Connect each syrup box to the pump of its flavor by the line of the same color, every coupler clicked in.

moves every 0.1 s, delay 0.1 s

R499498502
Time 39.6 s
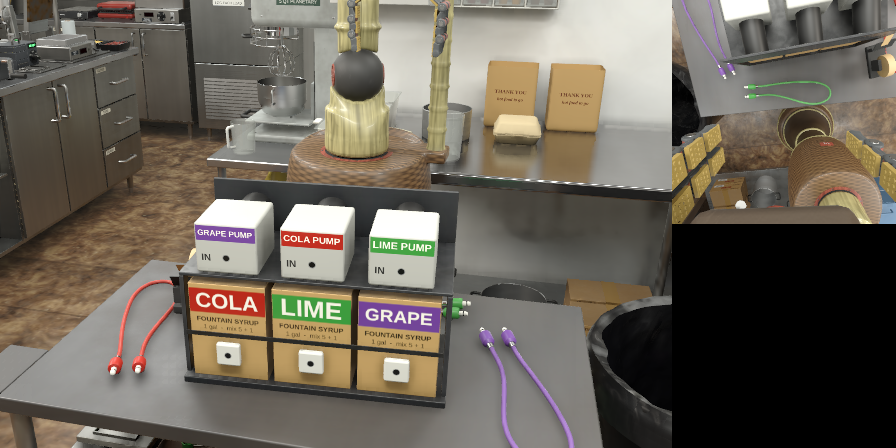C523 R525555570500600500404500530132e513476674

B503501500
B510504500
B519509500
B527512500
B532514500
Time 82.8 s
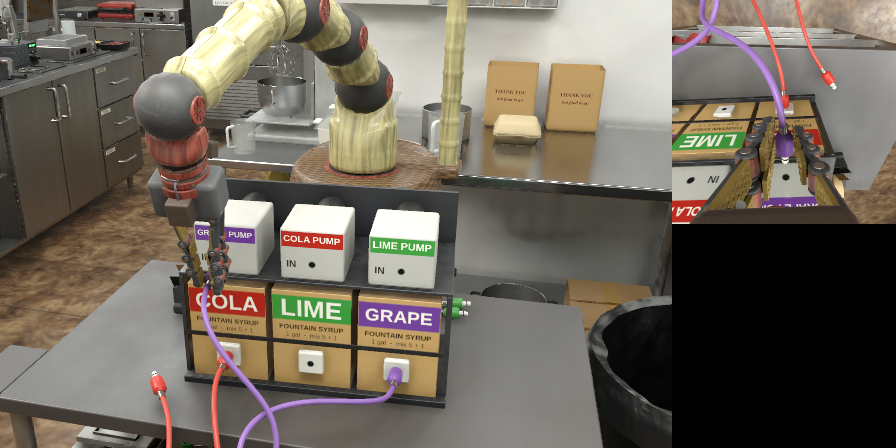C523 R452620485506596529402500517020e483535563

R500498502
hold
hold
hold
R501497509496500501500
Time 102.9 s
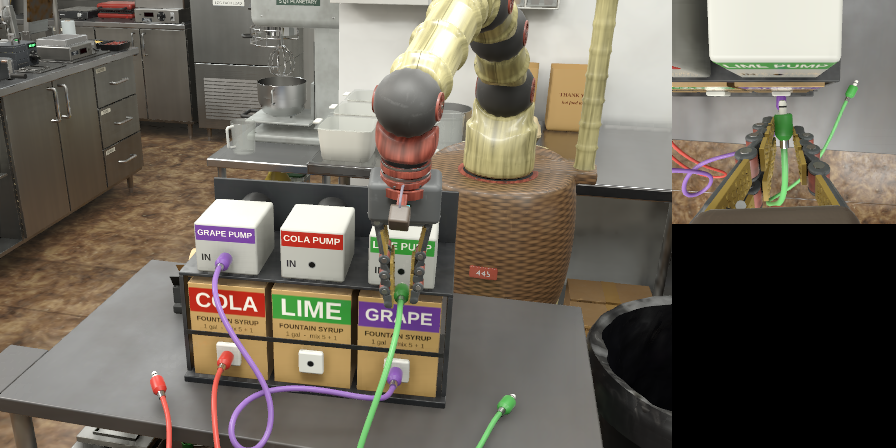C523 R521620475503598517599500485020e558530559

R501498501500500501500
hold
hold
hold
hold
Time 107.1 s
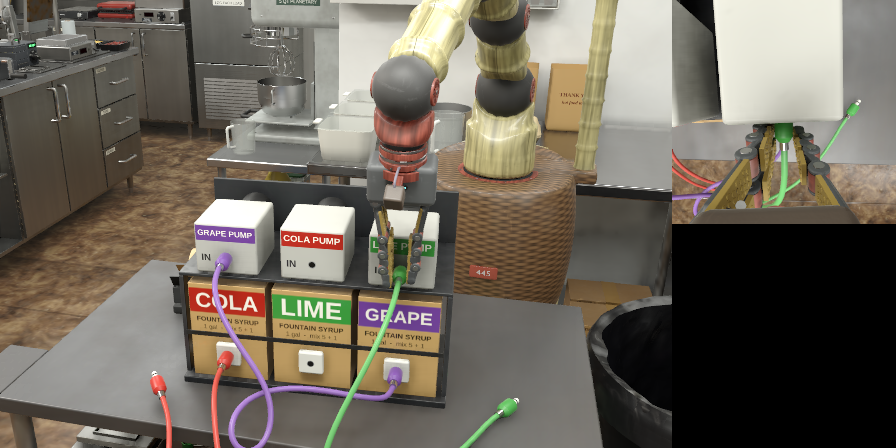C523 R522619486503599517599500483020e559519568

R499498502
R499496501499500500500
R499485499
R500475497499498500500
R503477490498489500500
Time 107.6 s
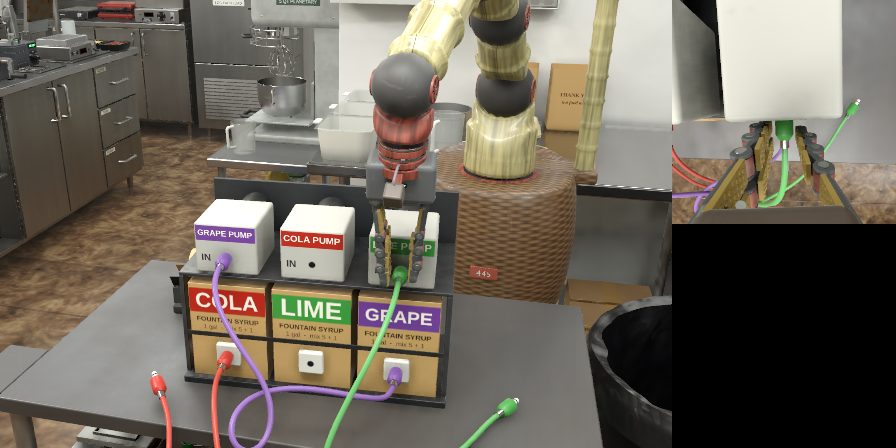C523 R521617486503599516599500483028e559518568

R507487483496479500500
R509499480495472500500
R510505480494469500500
R511508484494468498500
R512509487495468498500
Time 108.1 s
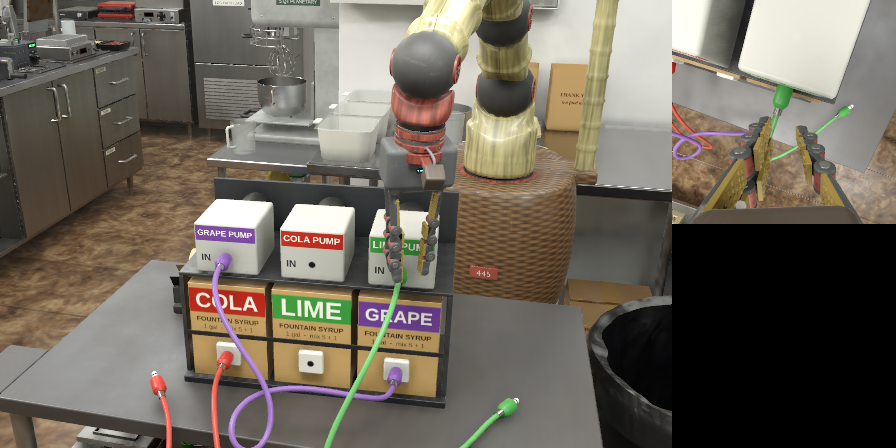C523 R525612477498600509597500523028e562518567

R511512489495468497500
R512514491495469496500
R513516492495469496500
R513516493495468496500
R514517495496468495500
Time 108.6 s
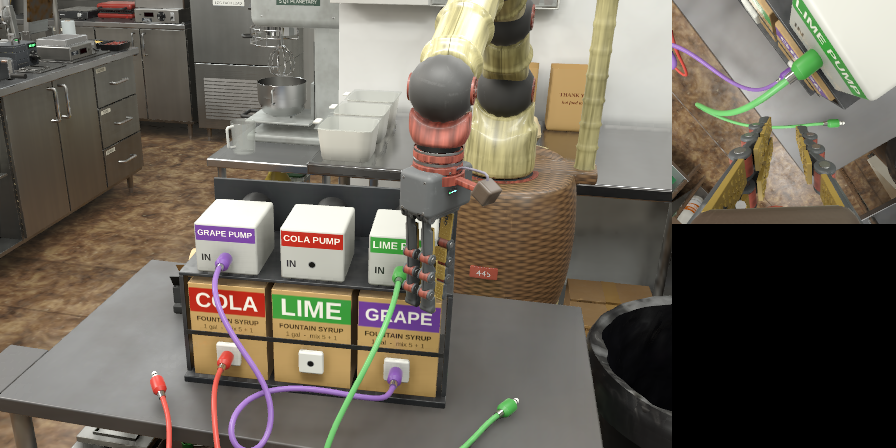C523 R532620470501600500567500574028e564519566

R515518497497468494500
R516521498498468494500
R517523500498469494500
R518527503499469494500
R519529506500468494500
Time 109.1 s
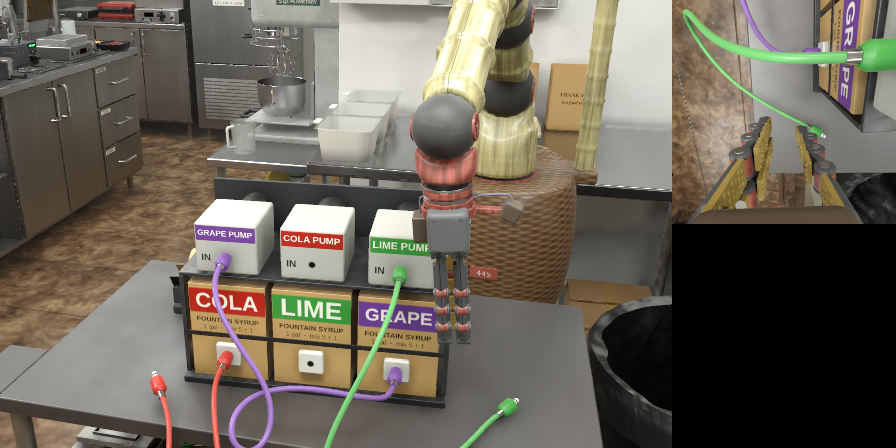C523 R540632467512599499513500599028e564525562

R520531508500468494500
R520533509501469494500
R521535511502469494500
R521535512502469495500
R518530511502474496500
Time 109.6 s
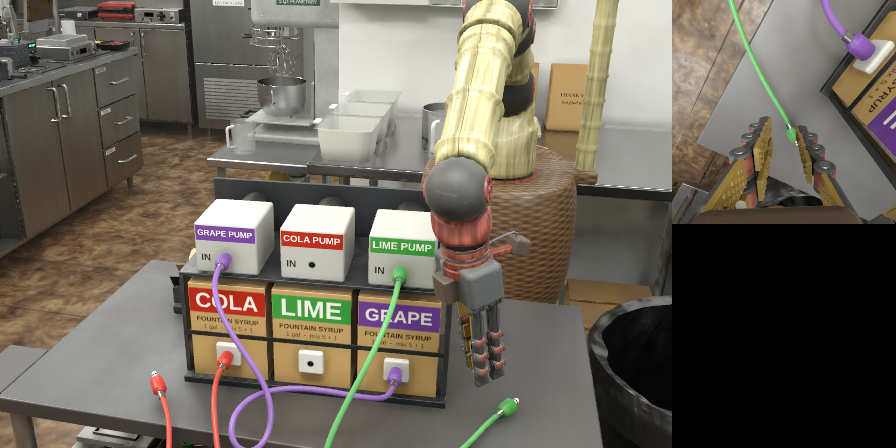C523 R551650471520597511455499589028e565537555

R513521509502481497500
R507510506501490498500
R501502503
hold
R499498502500500500500
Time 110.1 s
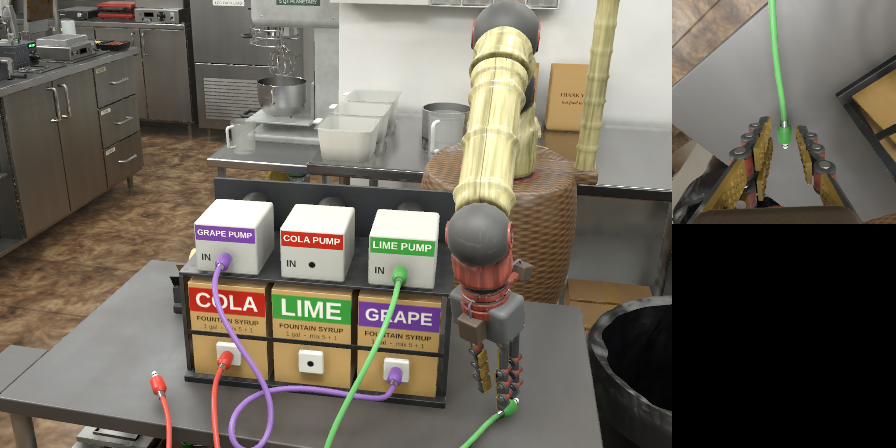C523 R558661474520596520431500572028e567544551

R501499502
R506508507501500498500
R509517512502500497500
R508521512502500497500
R505519508
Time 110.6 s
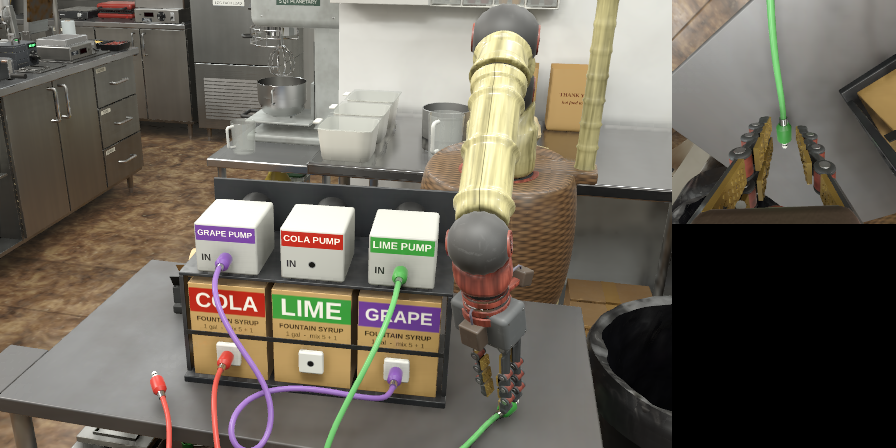C523 R560665477522595521430500572028e568546550

R503517505501500499500
R502513504
R501506502
R500503502500500500472
hold
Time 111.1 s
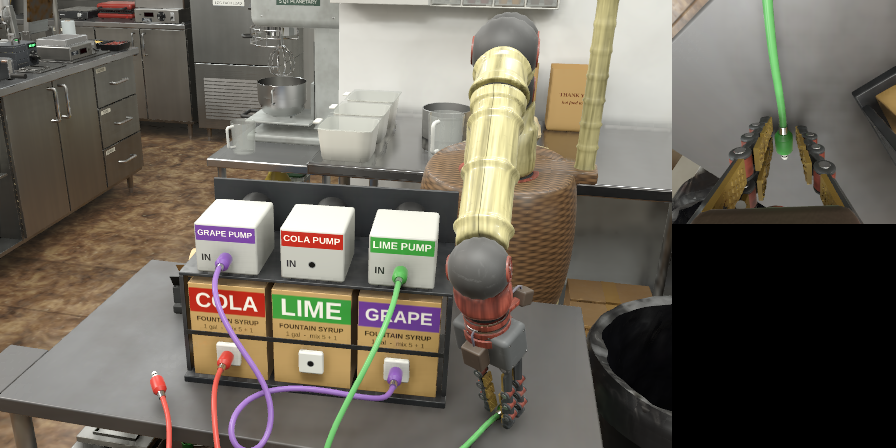C523 R562672478524595523430500572028e567550549

hold
hold
R499503503
hold
hold
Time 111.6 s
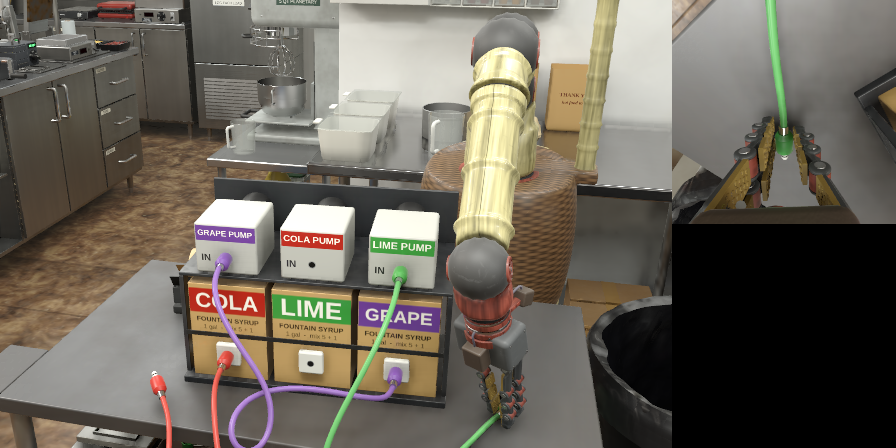C523 R562672478524594522430501572021e567550549

hold
hold
hold
hold
hold
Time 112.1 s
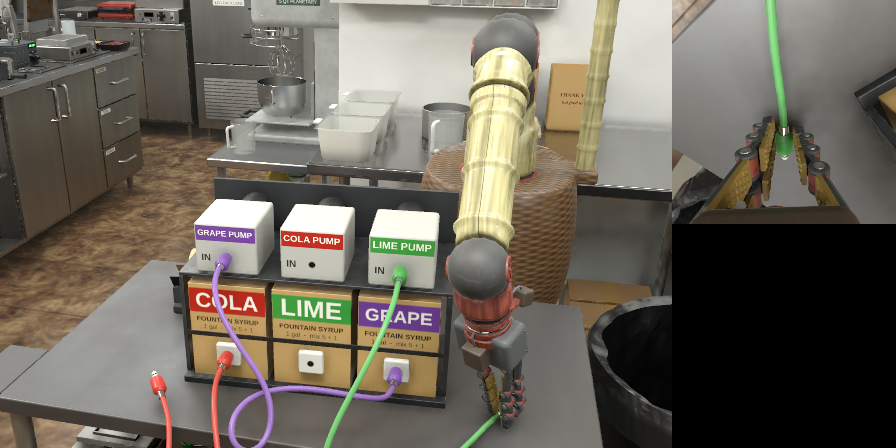C523 R562672478524594522430501572020e567551549

R498488503500500501500
R499473502500499501500
R501456497499496501500
R503450496499492502500
R504446493498490502500
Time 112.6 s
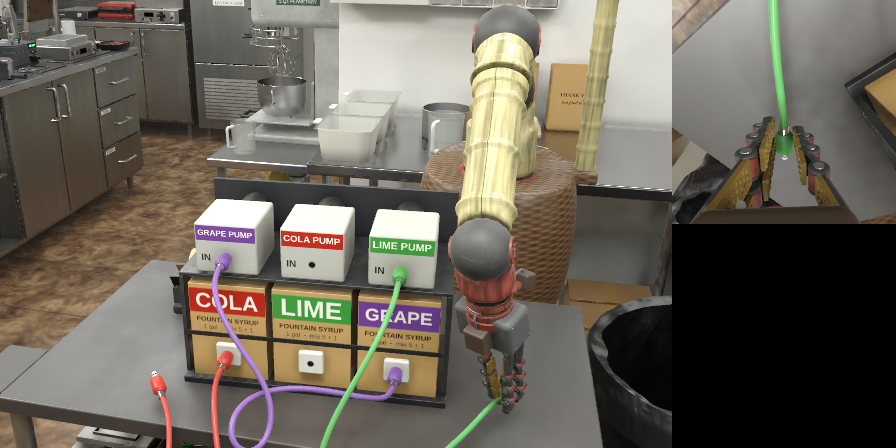C523 R562663477523595522429500570020e569544551

R504446491498489502500
R502446490498489502500
R501447491498489501500
R500446493498489501500
R500446494499489501500
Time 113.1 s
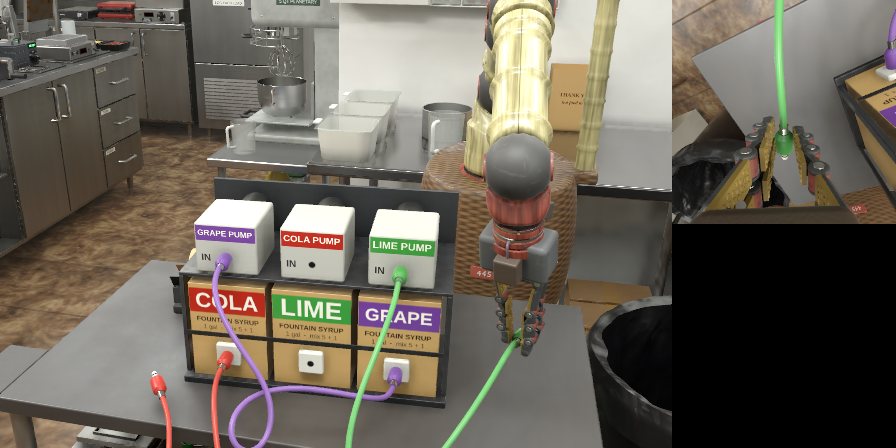C523 R564635472514596522416500554020e574532555

R499446494499489501500
R497448495500490500500
R497456496500492500500
R498467498500493500500
R499482500
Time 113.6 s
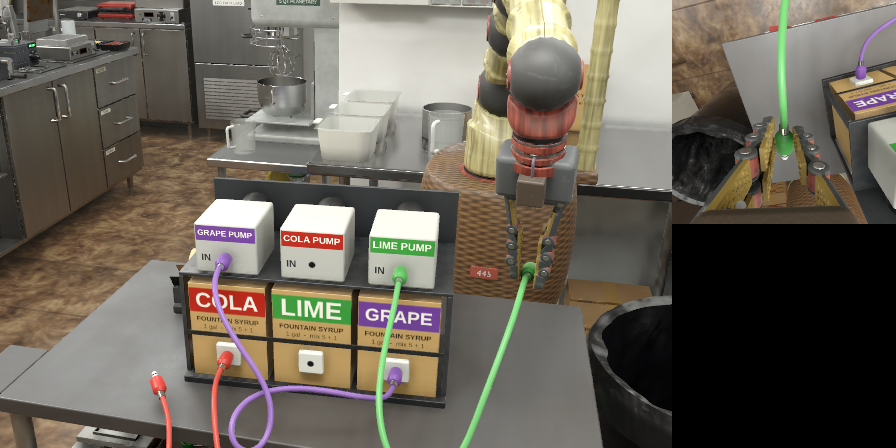C523 R563607469509597523407500537020e576526556

R499493501
hold
hold
hold
R500498502499500500500
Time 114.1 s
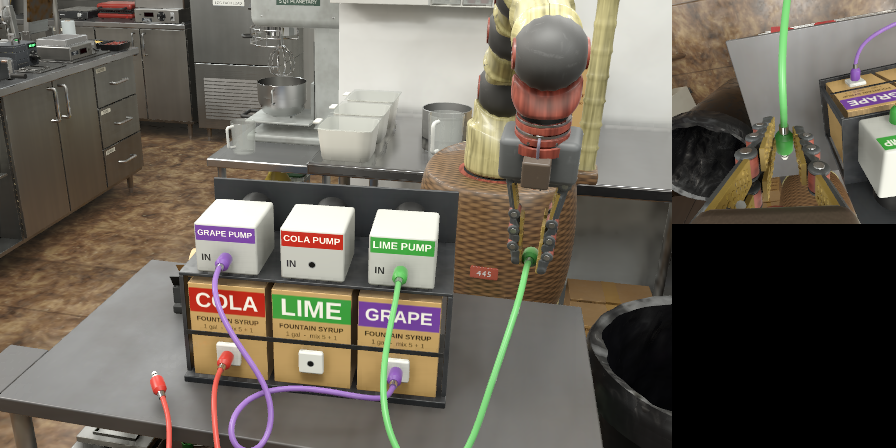C523 R563603468508597523406500534020e576526556

B500497500
B502489500
B504478500
B506466501
B507456501
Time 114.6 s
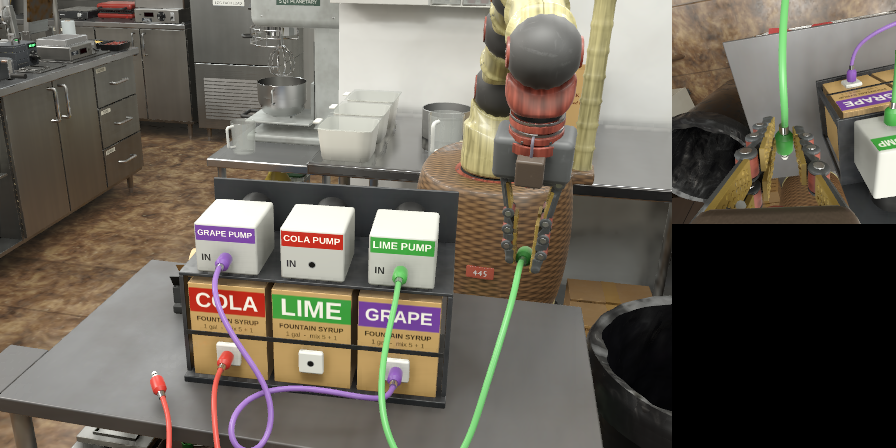C523 R559603469508597523406499534020e571526557

B508447501
B509441500
B510438501
B511436501
B511437501
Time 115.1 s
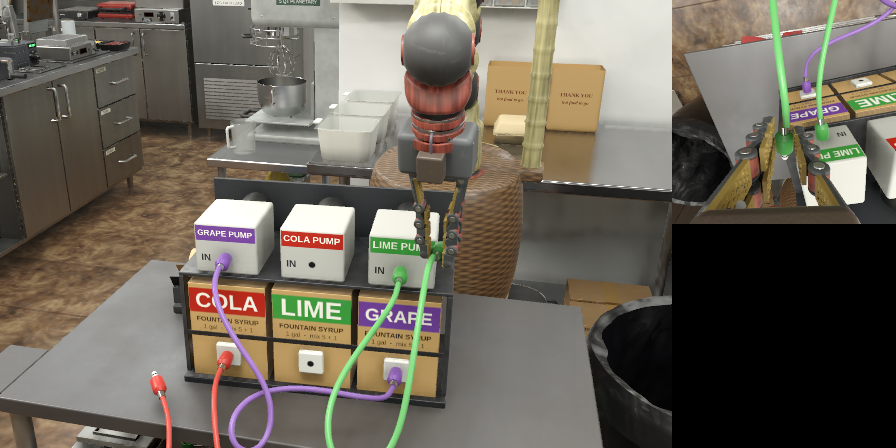C523 R530603473508597523406500534020e543526561

B510440500
B509445500
R501498503 B507453500
B506463501
B504473501
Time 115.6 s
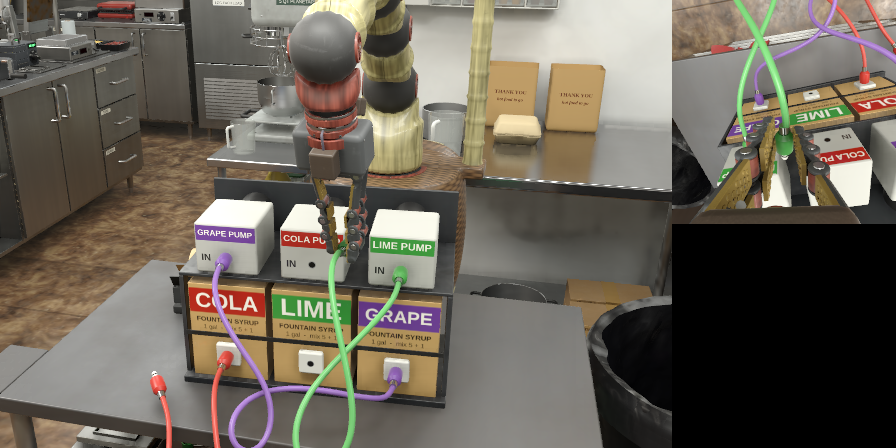C523 R499603477509597523406500534020e512526565

B502485500
hold
hold
hold
hold
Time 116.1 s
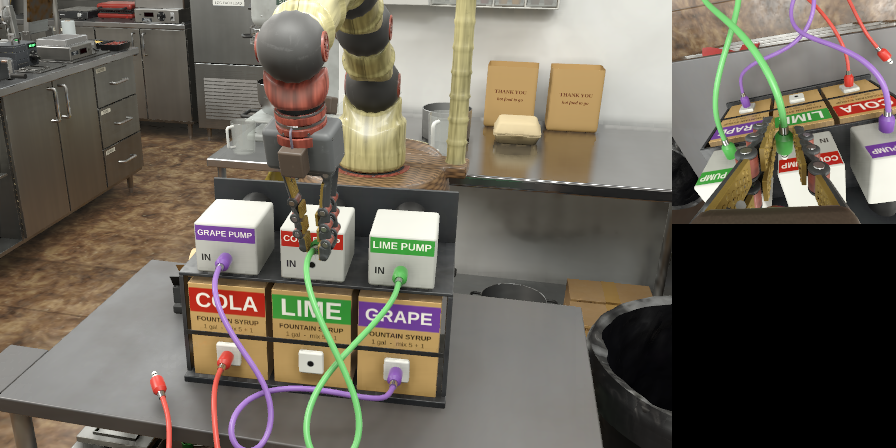C523 R492603478508597523406500534020e505526566

hold
hold
hold
R501498502
R500501502
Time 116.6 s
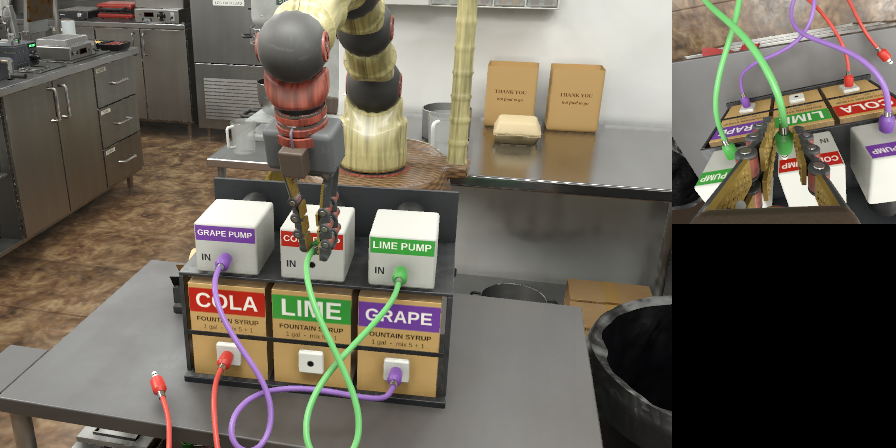C523 R492603478508597523406500534020e504526566

R496515501501498500500
R491530500503495499500
R489543499504494498500
R488548498504494498500
R490549500503494499500
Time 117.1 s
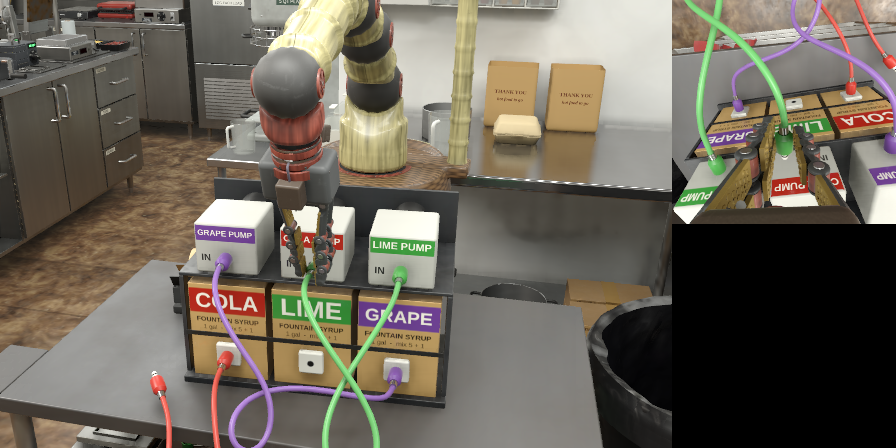C523 R489615477508596527404500528020e503535561

R492547502502495500500
R494545502501496500500
R496545502501497500500
R497545502
R498543502500499500500
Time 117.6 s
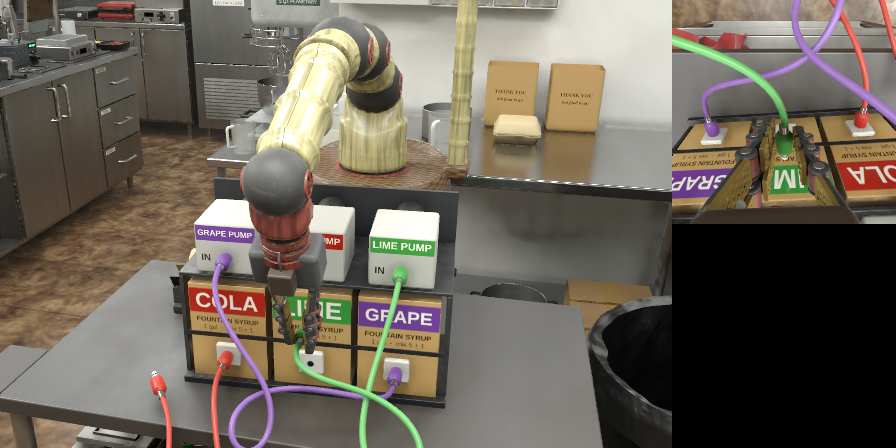C523 R485642476507594533402500519020e501552554

R498537503499499500500
R498530502499499500500
R499515502
R500504502
hold
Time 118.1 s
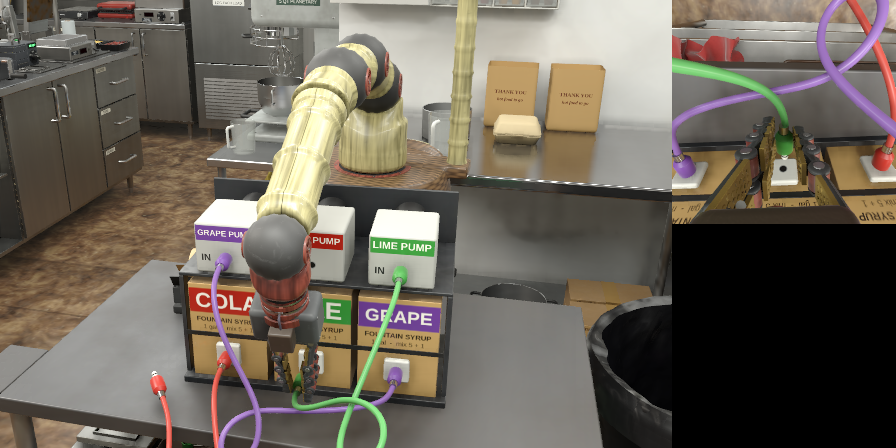C523 R485661476506594533402500517020e500562552

hold
hold
hold
hold
hold
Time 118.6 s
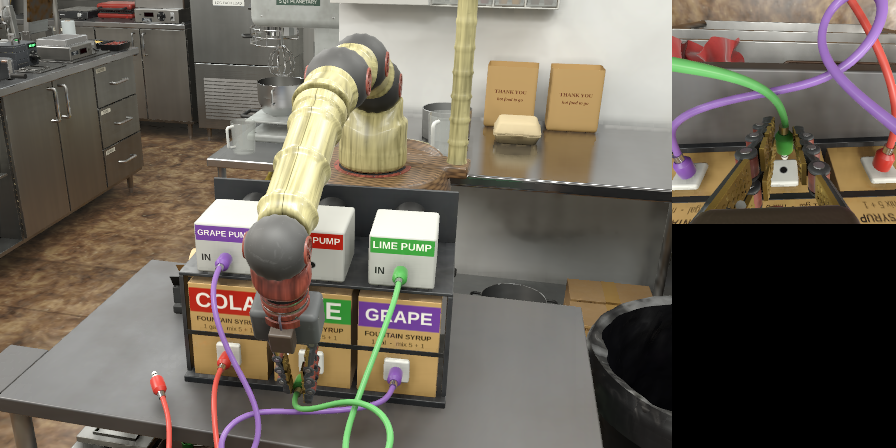C523 R485661476506594533402500517020e500562552

hold
hold
hold
hold
hold
R502498511500499500500
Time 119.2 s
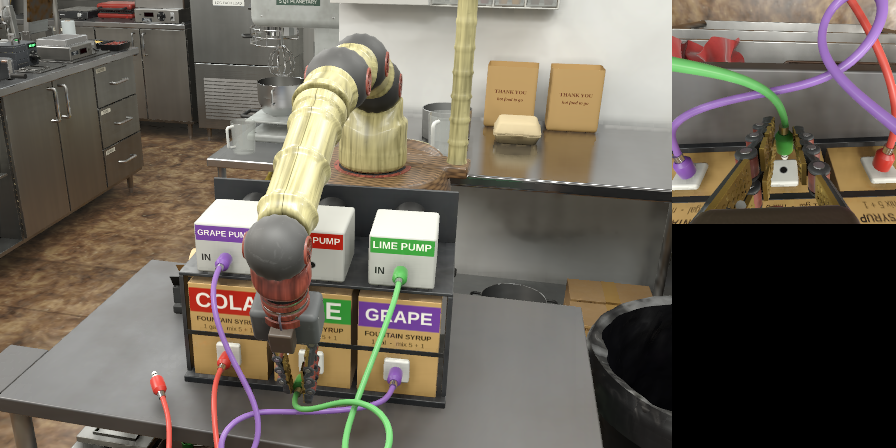C523 R485661476506594533402500517020e500562552

R505498518500498500500
R505497519
R503497515
R501498511
R500499509502500500500
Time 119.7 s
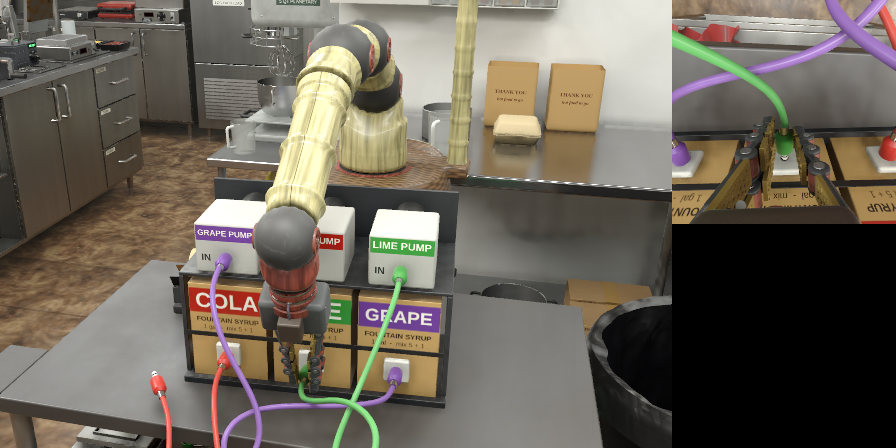C523 R487660482505594533401500515020e501553555

R501500511503500499500
R501500513
R501500515503500499500
R501500516504500500500
R502501518506500500500
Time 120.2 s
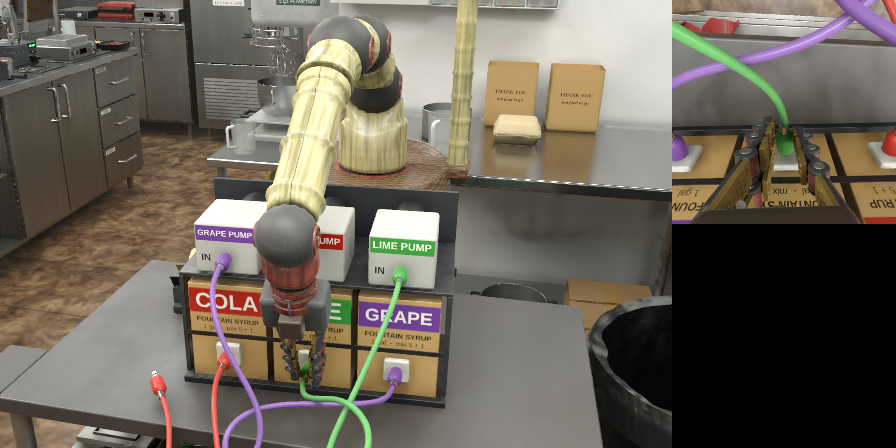C523 R487660484506594533401501515020e501550557

R502502520507500499500
R502503522
R502503523
R503504524507500499500
R503503521
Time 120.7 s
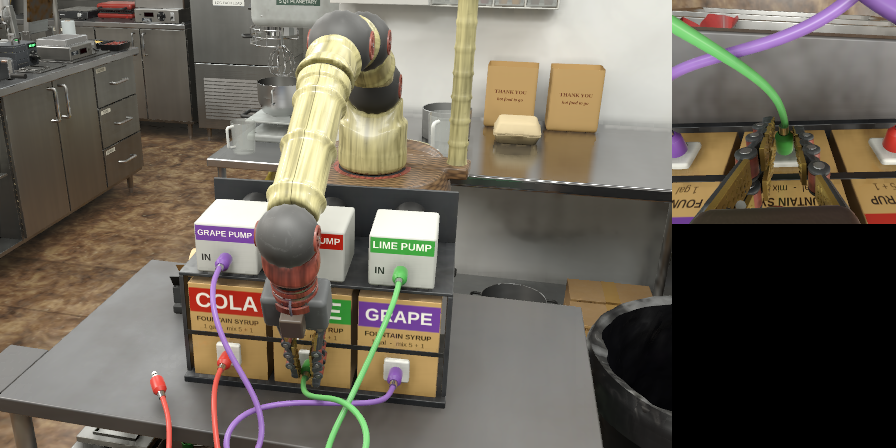C523 R487660486506594534401501515020e501547558

R503503522
R503502523
hold
R502502522
R501502516506500499500
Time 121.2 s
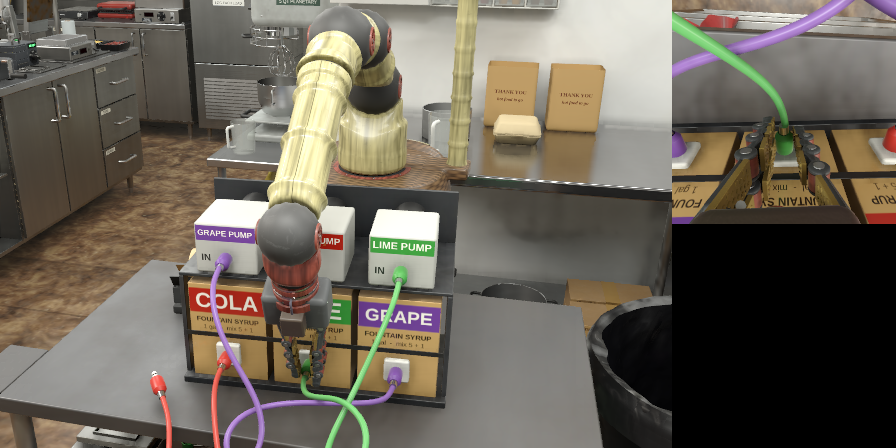C523 R487660486506594533401500515020e502545559

R500501510503500499500
R499500505501500500500
R499499501500500500500
R499499500
hold
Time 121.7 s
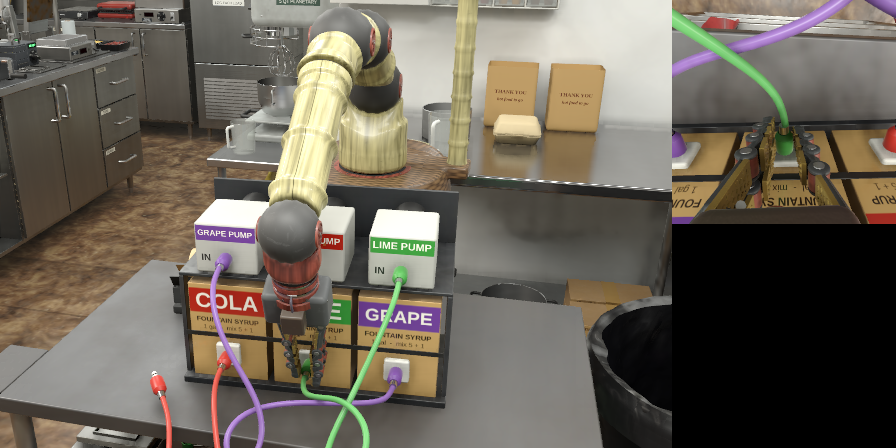C523 R487660486505595532401501515020e501547558

hold
R499499501500500500510
R499498502499500500508
hold
R499496501
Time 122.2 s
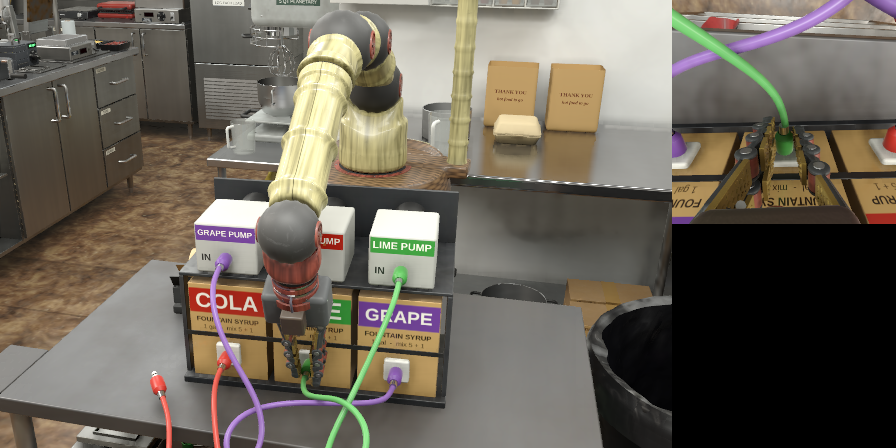C523 R487660486506595532401501515020e501548557

R498485497
R497472494500499500500
R493462494500497500500
R489457497500494500500
R483452499500491500500
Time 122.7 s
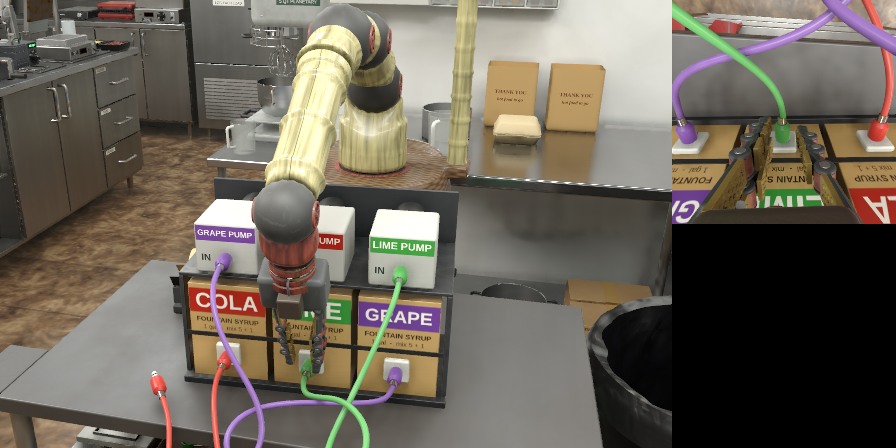C523 R486651483505595532401501513028e501545558

R480450501500489500500
R480449501500488500500
R479450502501488500500
R475452502501488500500
R468458503500488500500
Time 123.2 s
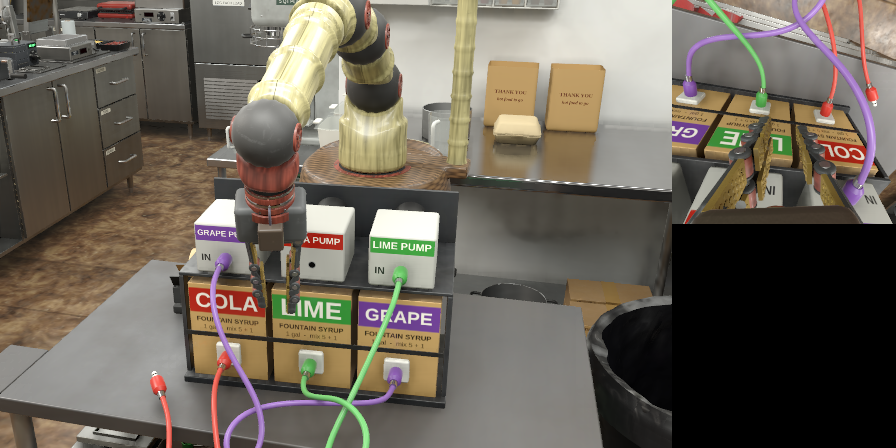C523 R476624482499595532400501493028e499536562

R459468503500488500500
R452480504501488500500
R449494505501489500500
R449506505500491501500
R453518505500492501500
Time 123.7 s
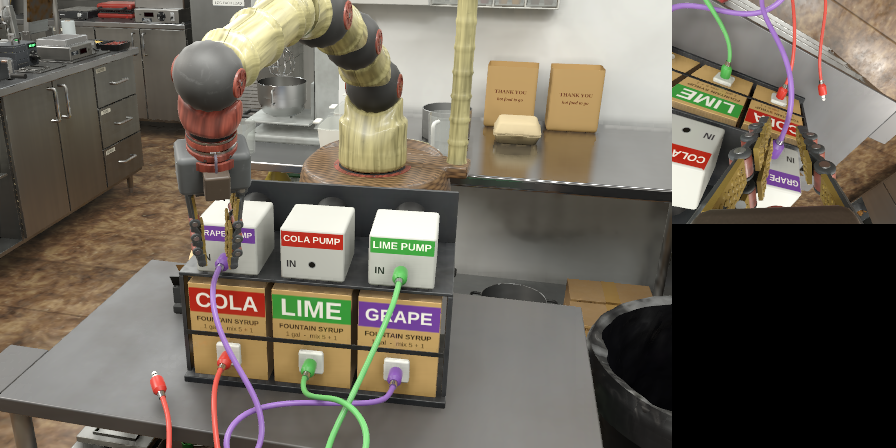C523 R453610483492595531404501471028e491538562

R458527504500492501500
R469539503500494501500
R482547502499496501500
R492552501499497501500
R497551500
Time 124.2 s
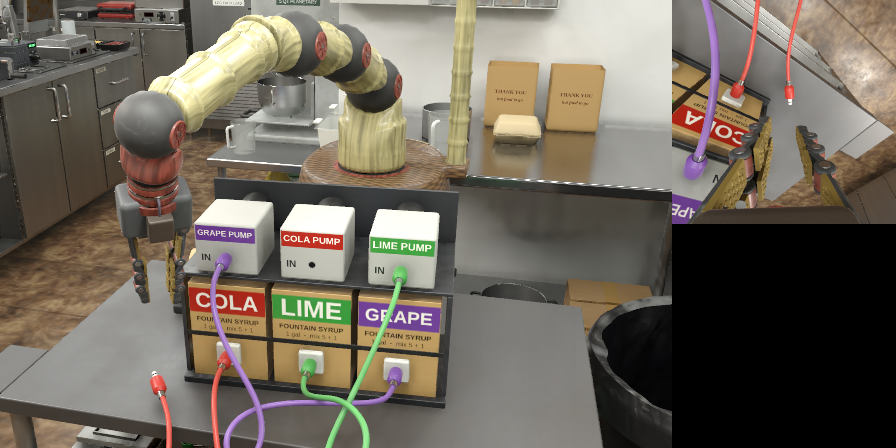C523 R434627483488595530408501460028e481550560

R499553501500498500500
R499550500
R500542501499498500500
R500531501
R500515502
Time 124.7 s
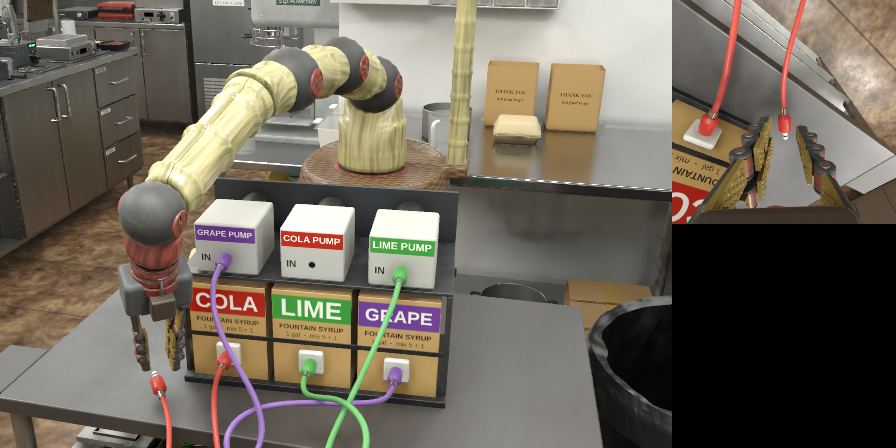C523 R432655482487594530410501457028e480564557

R501503502
hold
hold
R497508509
R495516516
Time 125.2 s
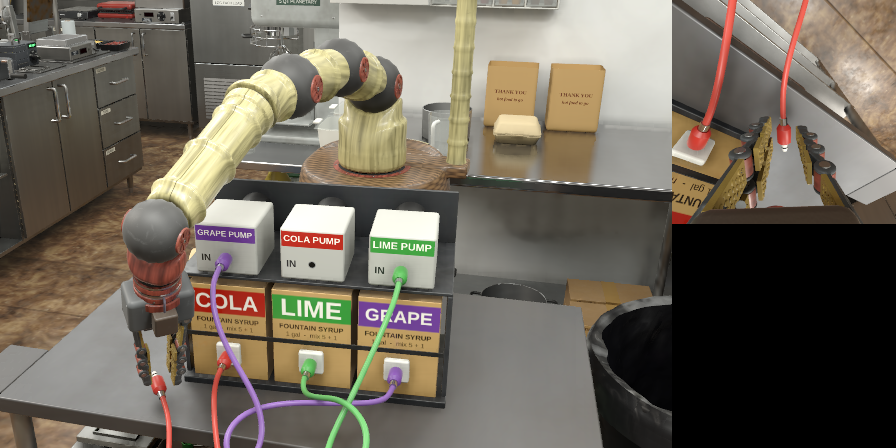C523 R432659482487595529410501456028e480566557

R495519516500499501500
R497516510
R499516506
R500513504
R500506502
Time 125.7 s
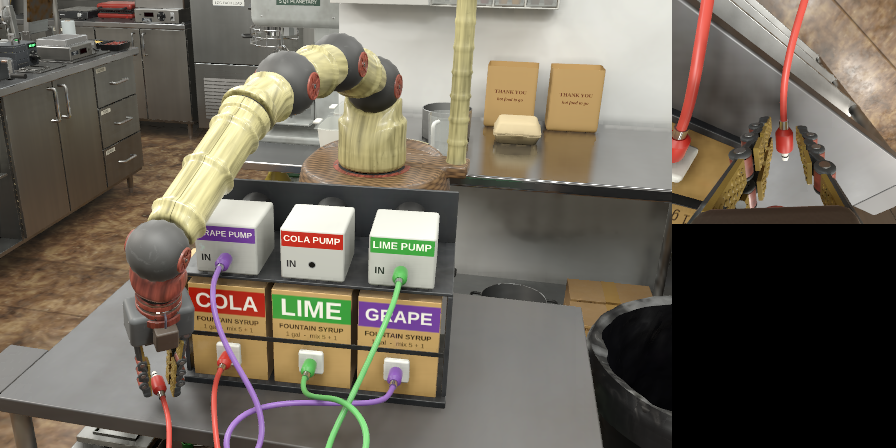C523 R430669488486594529410500456028e478566558

R500500502
hold
R501498503500500500472
hold
hold
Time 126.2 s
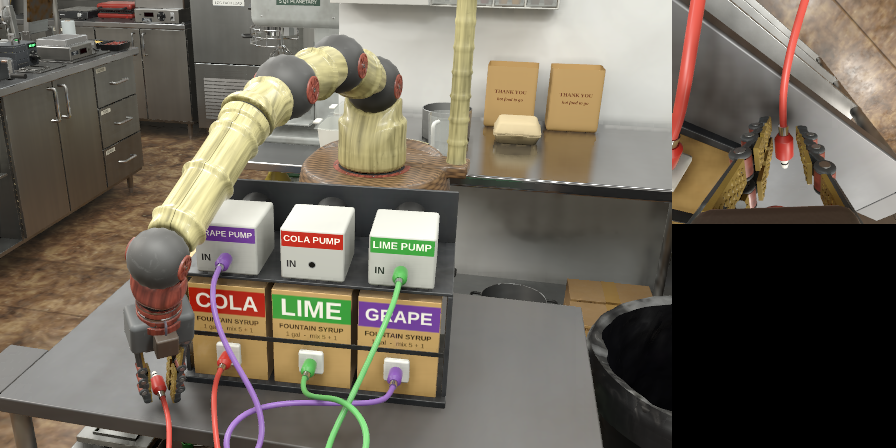C523 R430671488485594529410500456028e478566558

hold
hold
hold
hold
hold
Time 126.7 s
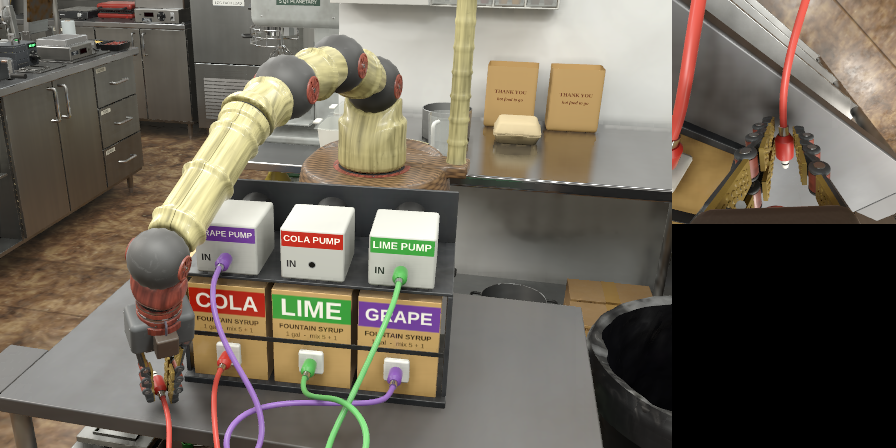C523 R430671488486594529410500456020e478566558

hold
hold
hold
hold
R500484501499501500500
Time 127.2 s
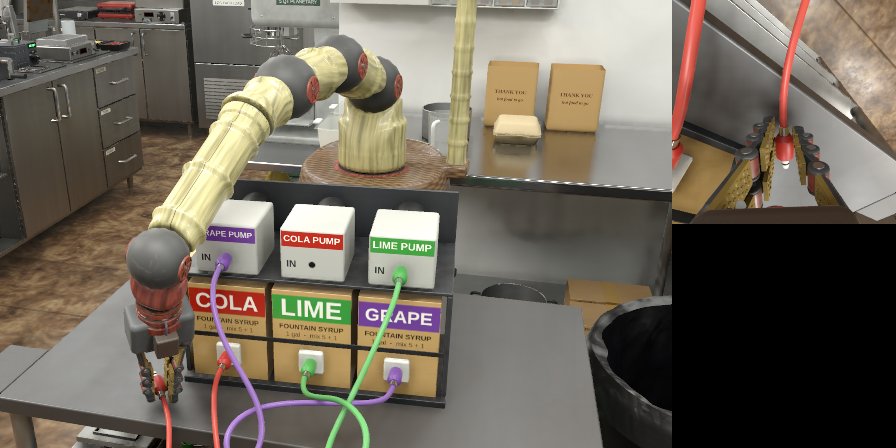C523 R430671488486594529410500456019e478566558

R500470501
R499457501499503499500
R499454503500505499500
R497449501499507499500
R497448501499508500500
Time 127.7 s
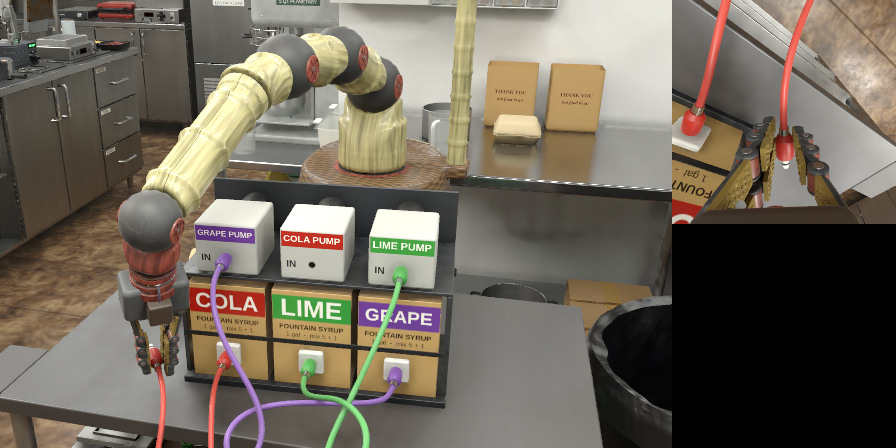C523 R429656488487595529409500460019e478557560

R500448501499508500500
R504449500499509499500
R511450499500511499500
R519454498500513500500
R528458496500514500500
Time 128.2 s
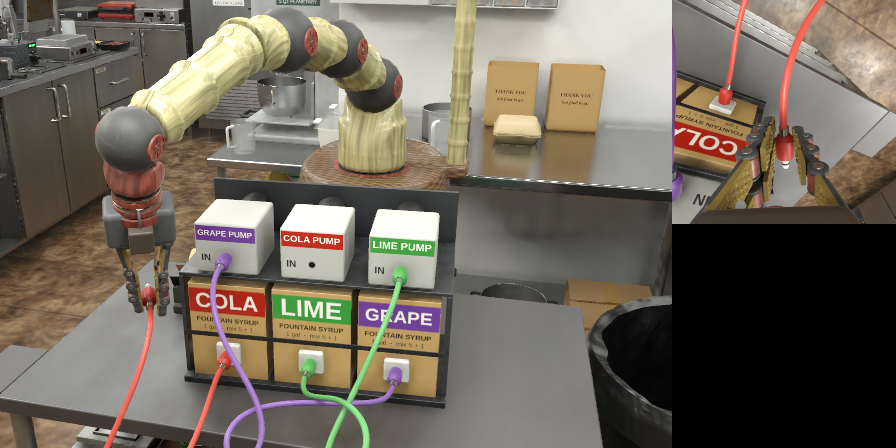C523 R430629487493596529403500476019e478547563

R536462496500515500500
R540468496500516500500
R542473495500516499500
R544486496500513499500
R547500497500510499500
